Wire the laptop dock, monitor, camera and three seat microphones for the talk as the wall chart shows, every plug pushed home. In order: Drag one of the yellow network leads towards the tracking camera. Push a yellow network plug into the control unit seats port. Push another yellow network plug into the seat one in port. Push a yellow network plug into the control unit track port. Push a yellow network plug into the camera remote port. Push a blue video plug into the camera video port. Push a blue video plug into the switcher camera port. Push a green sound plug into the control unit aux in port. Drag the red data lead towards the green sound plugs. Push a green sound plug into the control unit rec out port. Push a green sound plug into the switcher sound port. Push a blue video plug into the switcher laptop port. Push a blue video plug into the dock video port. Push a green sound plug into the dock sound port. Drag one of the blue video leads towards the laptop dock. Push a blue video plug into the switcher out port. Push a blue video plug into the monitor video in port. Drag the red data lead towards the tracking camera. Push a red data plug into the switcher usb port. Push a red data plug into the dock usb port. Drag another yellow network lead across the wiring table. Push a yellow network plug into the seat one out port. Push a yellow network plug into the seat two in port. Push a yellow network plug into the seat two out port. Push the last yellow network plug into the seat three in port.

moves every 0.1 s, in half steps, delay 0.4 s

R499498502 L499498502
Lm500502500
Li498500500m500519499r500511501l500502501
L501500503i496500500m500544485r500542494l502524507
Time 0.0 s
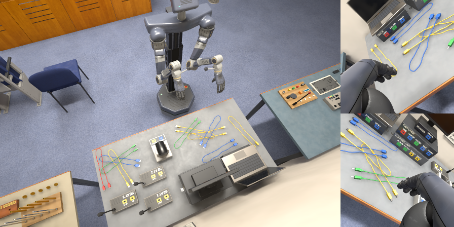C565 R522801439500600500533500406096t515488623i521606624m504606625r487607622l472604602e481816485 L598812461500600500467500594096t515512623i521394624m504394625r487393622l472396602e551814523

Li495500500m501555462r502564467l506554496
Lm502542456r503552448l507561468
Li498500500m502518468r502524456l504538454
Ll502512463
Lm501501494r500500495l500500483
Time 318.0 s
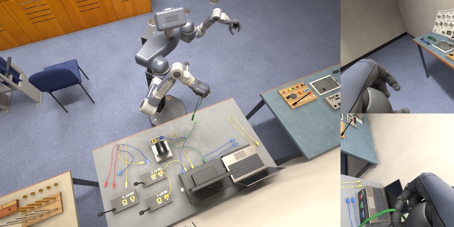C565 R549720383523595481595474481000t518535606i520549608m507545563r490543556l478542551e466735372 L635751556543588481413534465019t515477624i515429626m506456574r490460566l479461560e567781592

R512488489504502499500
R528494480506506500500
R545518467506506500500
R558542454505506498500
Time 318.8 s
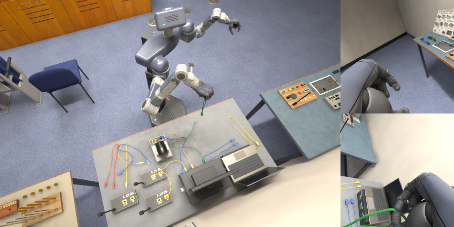C565 R555720379522596484594475477000t518535606i520549608m507545563r490543556l478542551e471735371 L635751556543588480413534465019t515477624i515429626m506456574r490460566l479461560e567781592

R564578454500504494500e529554502
R559582459e522552503
R548586466499502497500
R531580477499502497500
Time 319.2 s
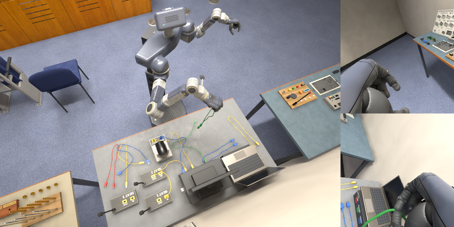C565 R570734367523596486593474473000t518535606i520549608m507545563r490543556l478542551e477743370 L635751556543588481413534465019t515477624i515429626m506456574r490460566l479461560e567781592

R514562490
R503538497
R498516499
hold
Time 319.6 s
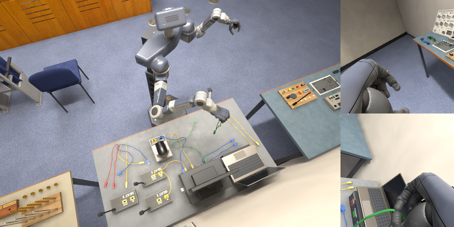C565 R583752357525596486591472471000t518535606i520549608m507545563r490543556l478542551e482754370 L635751556543588481413534465019t515477624i515429626m506456574r490460566l479461560e567781592

hold
hold
hold
hold
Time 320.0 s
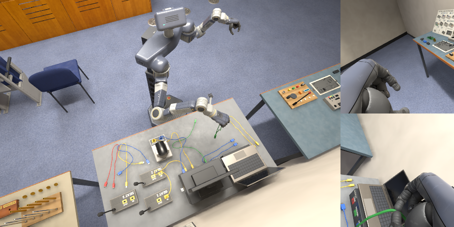C565 R586762356526596485591471471000t518535606i520549608m507545563r490543556l478542551e482761372 L635751556543588481413534465019t515477624i515429626m506456574r490460566l479461560e567781592

R496496501
hold
hold
hold
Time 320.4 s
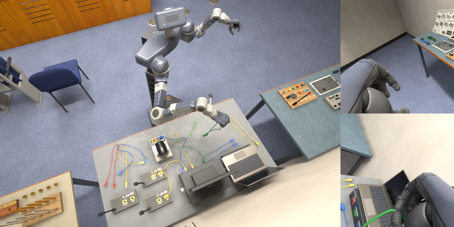C565 R586762356526596485591471471000t518535606i520549608m507545563r490543556l478542551e482761372 L635751556543588481413534465019t515477624i515429626m506456574r490460566l479461560e567781592

hold
hold
hold
hold
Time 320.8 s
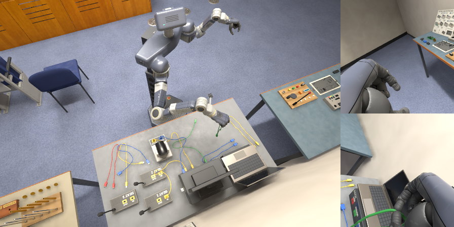C565 R586762356526596485591471470000t518535606i520549608m507545563r490543556l478542551e482761372 L635751556543588481413534465019t515477624i515429626m506456574r490460566l479461560e567781592

hold
hold
hold
hold
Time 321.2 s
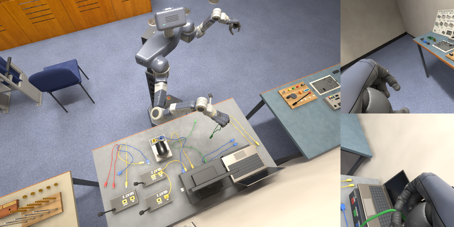C565 R586762356526596485591471470000t518535606i520549608m507545563r490543556l478542551e482761372 L635751556543588481413534465019t515477624i515429626m506456574r490460566l479461560e567781592

hold
hold
hold
hold
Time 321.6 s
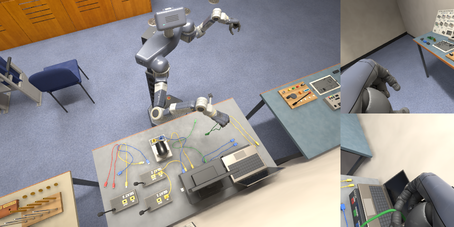C565 R586762356526596485591471470000t518535606i520549608m507545563r490543556l478542551e482761372 L635751556543588481413534465019t515477624i515429626m506456574r490460566l479461560e567781592

hold
hold
hold
hold
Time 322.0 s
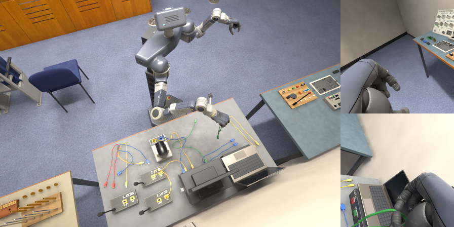C565 R586762356526596485591471470000t518535606i520549608m507545563r490543556l478542551e482761372 L635751556543588481413534465019t515477624i515429626m506456574r490460566l479461560e567781592

hold
hold
hold
hold
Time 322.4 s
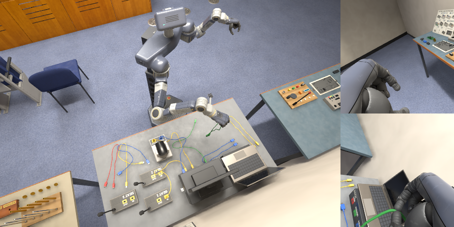C565 R586762356526596485591471470000t518535606i520549608m507545563r490543556l478542551e482761372 L635751556543588481413534465019t515477624i515429626m506456574r490460566l479461560e567781592

hold
hold
hold
hold
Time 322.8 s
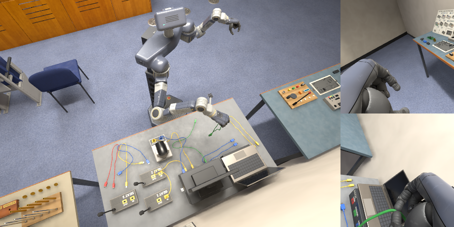C565 R586762356526596485591471470000t518535606i520549608m507545563r490543556l478542551e482761372 L635751556543588481413534465019t515477624i515429626m506456574r490460566l479461560e567781592

hold
hold
R506520519
R514544539501500503500e507518504
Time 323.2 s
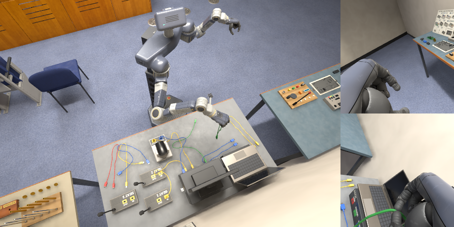C565 R586762356526596485591471470000t518535606i520549608m507545563r490543556l478542551e482761372 L635751556543588481413534465019t515477624i515429626m506456574r490460566l479461560e567781592

R524564555504500506500e514526507
R527572564504500506500e520530509
R527578569504500506500e523536512
R526578566504500506500e525538515
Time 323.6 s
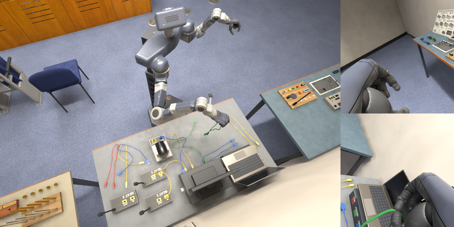C565 R586763357526596485591471470000t518535606i520549608m507545563r490543556l478542551e482762372 L635751556543588481413534465019t515477624i515429626m506456574r490460566l479461560e567781592

R526578566504500506500e528536516
R528578567504500506500e532534517
R528578567504500506500e533536520
R526578566504500506500e532538524
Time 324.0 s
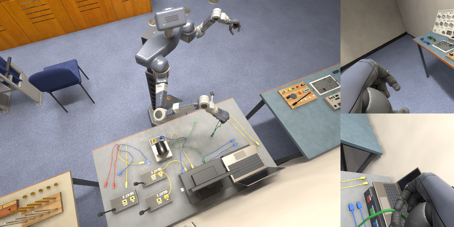C565 R592779370522597488592476470000t518535606i520549608m507545563r490543556l478542551e486768374 L635751556543588481413534465019t515477624i515429626m506456574r490460566l479461560e567781592

R526578566504500506500e533536526
R526578566505500504500e535532527
R526578566505500504500
R526578566504500506500
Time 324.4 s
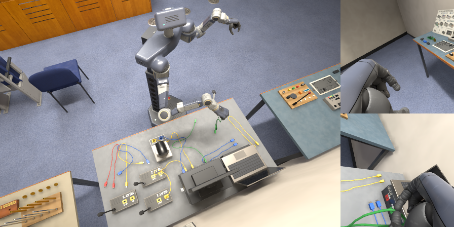C565 R598796384517598491593481469000t518535606i520549608m507545563r490543556l478542551e492776378 L635751556543588481413534465019t515477624i515429626m506456574r490460566l479461560e567781592

R528578567502500507500
R528578567502500505500e543522534
R527578569502500505500
R526576566502500507500
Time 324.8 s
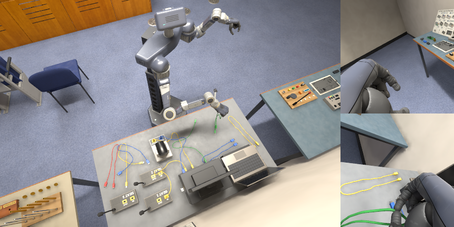C565 R604814399513599495594486468000t518535606i520549608m507545563r490543556l478542551e500784384 L635751556543588481413534465019t515477624i515429626m506456574r490460566l479461560e567781592

R526576566502500507500
R528576567502500505500
R528576567502500505500e551508547
R525578563502500505500e553502548
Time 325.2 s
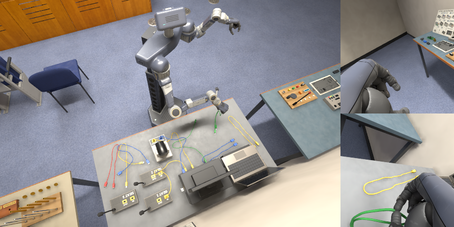C565 R612833416507600497594492468000t518535606i520549608m507545563r490543556l478542551e512790394 L635751556543588481413534465019t515477624i515429626m506456574r490460566l479461560e567781592

R522584554502500505500
R515586543
R507574528
R503554516
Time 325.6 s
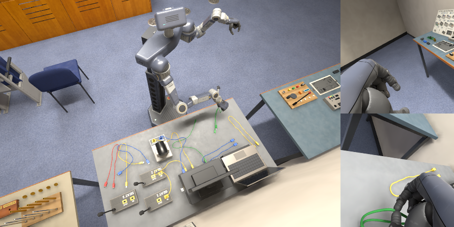C565 R617848429503600499595497468000t518535606i520549608m507545563r490543556l478542551e520792402 L635751556543588481413534465019t515477624i515429626m506456574r490460566l479461560e567781592

R501528504
hold
hold
hold
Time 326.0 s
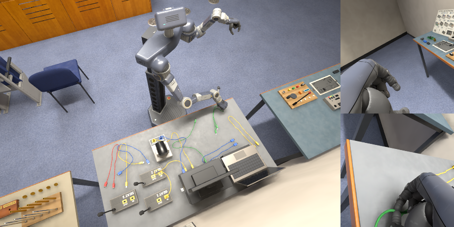C565 R621866438500600500595500468000t518535606i520549608m507545563r490543556l478542551e527794413 L636751556542588480413534465019t515477624i515429626m506456574r490460566l479461560e567781592

Rt501508496
Rt500504498i501498497m500500502r500499502l501499501
Rt500496500i499511499m500500504r500498506l501499503
Rt499490502i497519500m500497508l501498507
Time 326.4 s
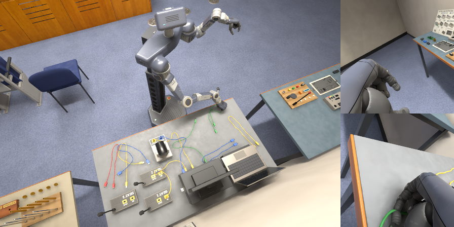C565 R622870439500600500595500468000t518535606i519549608m507545563r490543556l478542551e528795415 L635751556543588480413534465019t515477624i515429626m506456574r490460566l479461560e567781592

Rt500488501i497520500m500499509
Ri498512501m500500507r500500502l500499504
Rt500497499r500500502l500499503
Ri500500501r500500502l500500501
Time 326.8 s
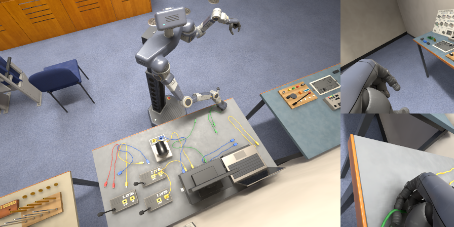C565 R622870439500600500595500468001t517534605i519554607m507545566r490541560l479541553e528795415 L635751556543588480413534465019t515477624i515429626m506456574r490460566l479461560e567781592

Ri500499500r500500502l500500501
Rr500500502
hold
hold
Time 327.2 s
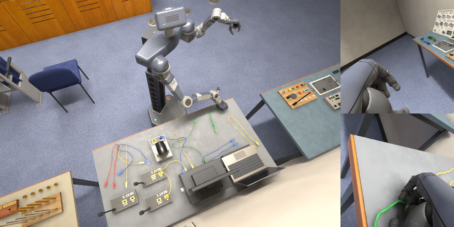C565 R622870439500600500595500468018t517524606i517570608m507544574r490541563l479539559e528795415 L635751556543588480413534465019t515477624i515429626m506456574r490460566l479461560e567781592

R497494501r500500501
R497472501
R498448499
R498434499e502482475
R496432499
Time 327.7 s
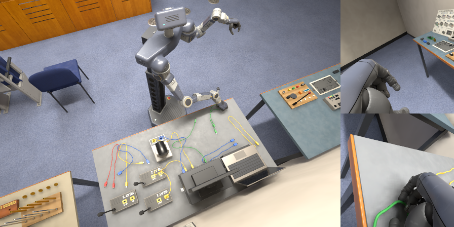C565 R622870439500600500595500468017t517524606i517569608m507544574r490541565l479540559e528795415 L635751556543588480413534465019t515477624i515429626m506456574r490460566l479461560e567781592

R496436499
R498448499
R498468499
hold
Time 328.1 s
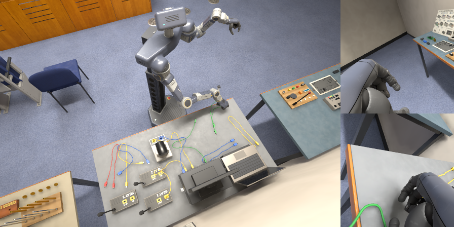C565 R622861439501600500595499468017t517524606i517569608m507544574r490540566l479540559e527793411 L635751556543588480413534465019t515477624i515429626m506456574r490460566l479461560e567781592

hold
hold
hold
hold
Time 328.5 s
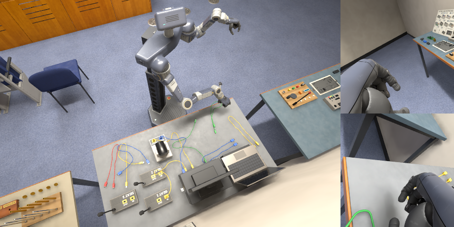C565 R622850439501600500595499468017t517524606i517569608m507544574r490540566l479540559e528791408 L635751556543588480413534465019t515477624i515429626m506456574r490460566l479461560e567781592

R498500499
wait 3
Rt500500501i500501502
Rt500494509i498508510
Rt502482517i498522517
Rt499470516i499529514
Rt498470508i500523506
Rt498482501i501514499
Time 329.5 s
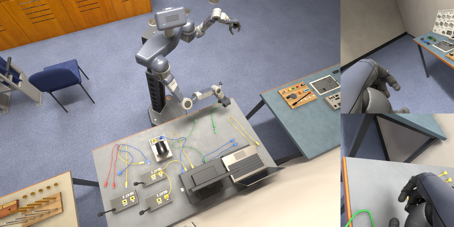C565 R622850439500600500595500468020t517523608i516572611m507544574r490540566l479540559e528791408 L635751556543588480413534465019t515477624i515429626m506456574r490460566l479461560e567781592

Rt498492498
hold
hold
R491474495t500512501i500492501
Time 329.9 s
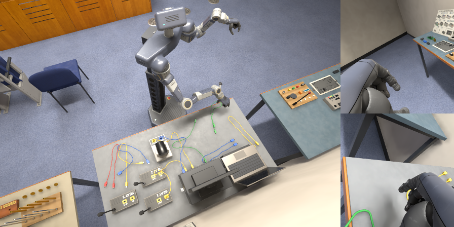C565 R622850439500600500595500468065t516493624i515602625m507544574r490540566l479540559e528791408 L635751556543588480413534465019t515477624i515429626m506456574r490460566l479461560e567781592

R482446490501504498500t500517502i500489502
R466424476502510494500t500516501i500485501e476492464
R449414464503516492500t500513500i500487500e462496457
R436412453503520491500t500512500i500489500e450504460
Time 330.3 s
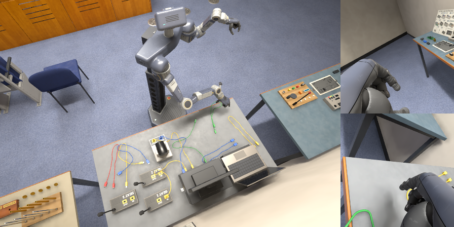C565 R621850439500600500595500468071t515489623i515605624m506544574r490540566l479540559e528791408 L635751556543588480413534465019t515477624i515429626m506456574r490460566l479461560e567781592

R429416448503522491500t500514500i500488500e443508463
R425420442503524491500t500513500i500488500e441508467
R423424440503524491500t500510500i500488500e440506471
R424426438503522492500t500499500i500498500e439504475
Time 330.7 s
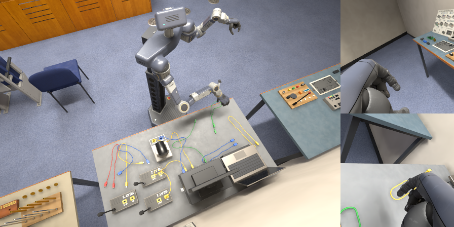C565 R614833433505600501591496460042t515508624i515587625m507544574r490540566l479540559e522790401 L635751556543588480413534465019t515477624i515429626m506456574r490460566l479461560e567781592

R423428435503522492500t500505499i500493499m500500499r500500499l500500499e439502479
R421430435501522490500t500499500i500499500m499500500r500499500l500499500e439502481
R422432433501522490500t500505499i500493499m500500499r500500499e440500484
R422432433501520492500t500501500i500499500m500500501r500500501e444496485
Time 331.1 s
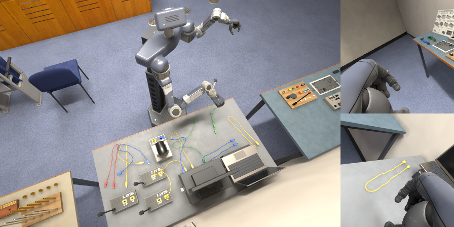C565 R598816421513599502583490444021t515522625i515573625m507544574r490540566l479540559e508792394 L635751556543588480413534465019t515477624i515429626m506456574r490460566l479461560e567781592

R424432432499520491500t500504499i500496499m500499500r500501500l501500500e445494488
R424434432499522491500t500500501i500500501m500500501r500500501e447492488
R425434430499522491500t500504500i500496500m500500499r500500499e449490489
R425436430499520491500t500498501i500502501m500500501r500499500e450488491
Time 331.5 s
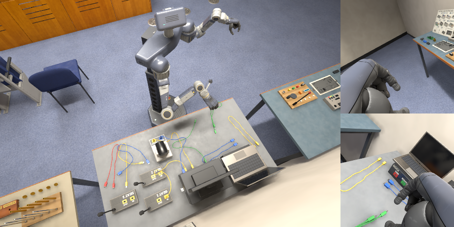C565 R582801407521598500571485432018t515524624i516569625m506544573r490540566l478539559e494793390 L635751556543588480413534465019t515477624i515429626m506456574r490460566l479461560e567781592

R425436430499520491500t500499500i500501500e450486491
R423436427497522490500i499502500m500500501e452484492
R425436428497522490500e454484493
R427438429497520490500r500501500e457482496
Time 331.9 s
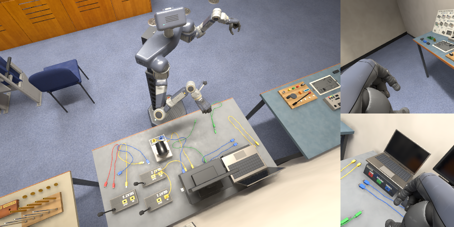C565 R566786392528596495559479422014t515526624i516567625m506543573r490540566l479539559e482791387 L635751556543588480413534465019t515477624i515429626m506456574r490460566l479461560e567781592

R428438427497520490500e459480496
R426438426497522490500e460478495
R428438427495522490500e464476494
R432442428494520492500e468478495
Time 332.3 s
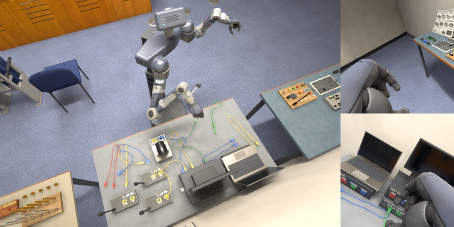C565 R551772376534593489544474414016t515525624i515569625m506543574r490540566l479539559e471788386 L635751556543588480413534465019t515477624i515429626m506456574r490460566l479461560e567781592

R438446434494518492500e472480497
R452458450496512492500e477484499
R466470463
R481484481498500499500
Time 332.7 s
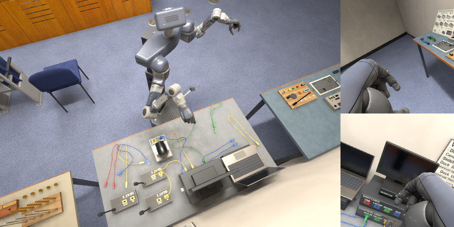C565 R536759359538590481528469409016t515525624i515569625m506543574r490540566l479539559e462784385 L635751556543588481413534465019t515477624i515429626m506456574r490460566l479461560e567781592

R493496496498500499500
hold
hold
hold
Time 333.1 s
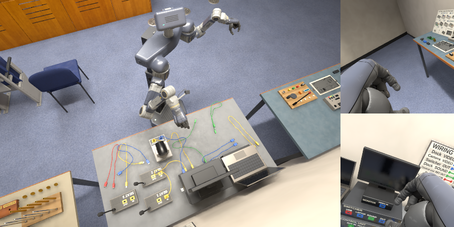C565 R526751349540588476520466408016t515525624i515569625m506543574r490540566l479539559e457780385 L635751556543588481413534465019t515477624i515429626m506456574r490460566l479461560e567781592

hold
hold
R499500504
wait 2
R497498501
hold
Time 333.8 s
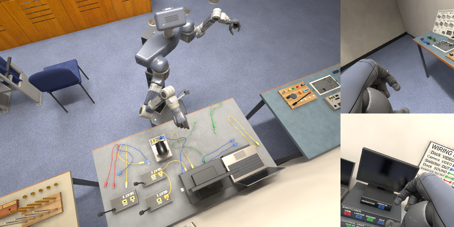C565 R526751349540588476520466408016t515525624i515569625m506543574r490540566l479539559e457780385 L635751556543588481413534465019t515477624i515429626m506456574r490460566l479461560e567781592

B500498499
B500492497
B499484493
B498476490
B497468487
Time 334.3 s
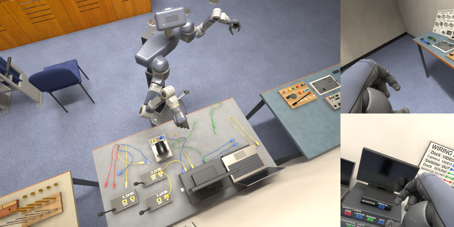C565 R526751349540588476520466408016t515525624i515569625m506543574r490540566l479539559e457780385 L635751556543588481413534465019t515477624i515429626m506456574r490460566l479461560e567781592

B497461484
B497455481
B496450478
B495444476
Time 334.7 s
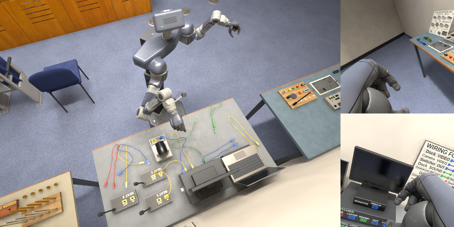C565 R519750342539588474518465408016t515525624i515569625m506543574r490540566l479539559e452780380 L633751546542588479412534467019t515477624i515429626m506456574r490460566l479461560e565781585

B495440475
B495437474
B494435473
B494434472
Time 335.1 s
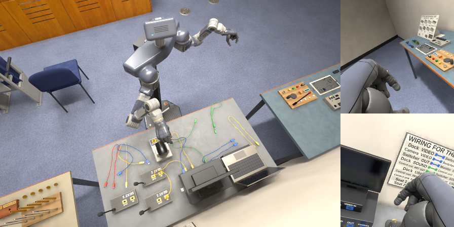C565 R498751323538588472512466407016t515525624i515569625m506543574r490540566l479539559e435780367 L624751520541588477410534472019t515477624i515429626m506456574r490460566l479461560e560781565

B494434472
B494435472
B494437473
B495440474
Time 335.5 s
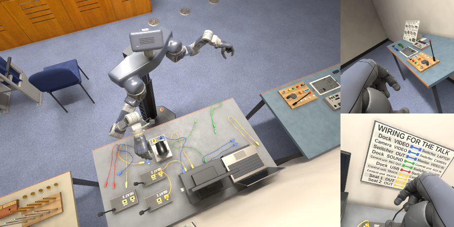C565 R468751299536588469505466406016t515525624i515569625m506543574r490540566l479539559e409780349 L609751486539588474408534479019t515477624i515429626m506456574r490460566l479461560e549781537

B495444476
B496448478
B496454481
B497460483
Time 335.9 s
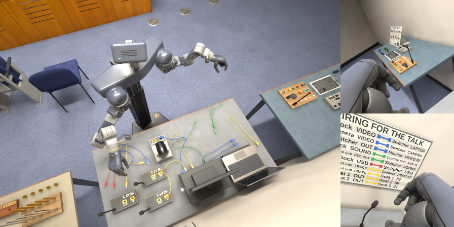C565 R435751278533588467497466406016t515525624i515569625m506543574r490540566l479539559e381780332 L592751452537588471407534487019t515477624i515429626m506456574r490460566l479461560e536781508

B498468486
B499475489
B499483493
B499491496
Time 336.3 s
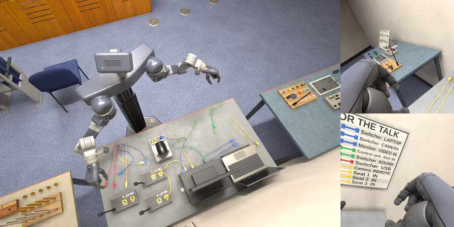C565 R409751264531588465491466406016t515525624i515569625m506543574r490540566l479539559e357780321 L576751427535588469406534493019t515477624i515429626m506456574r490460566l479461560e524781485

hold
hold
hold
hold
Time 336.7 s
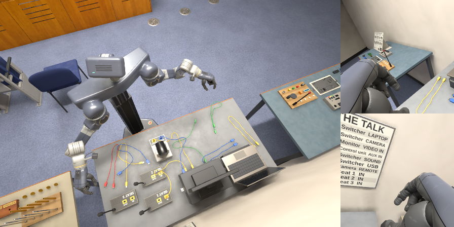C565 R397751258530588464488466407016t515525624i515569625m506543574r490540566l479539559e345780316 L569751416534588468406534496019t515477624i515429626m506456574r490460566l479461560e517781474

hold
hold
hold
hold
